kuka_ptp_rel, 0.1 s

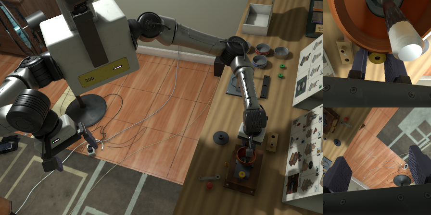R joints 110 40 -78 97 -75 97 60, 521 -168 587, 18 19 -96, 4 -98 -18, 94. L joints 46 56 -58 87 68 -82 153, 521 422 136, 0 0 -100, -79 -62 0, 29. Torso joints 432. Camera 981 -41 1202, -60 17 -78, 42 90 -14

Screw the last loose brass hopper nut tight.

L: PTP_REL {A1 0.00, A2 -0.01, A3 0.00, A4 -0.01, A5 0.00, A6 -0.01, A7 0.05}
L: GRIP(0.0)
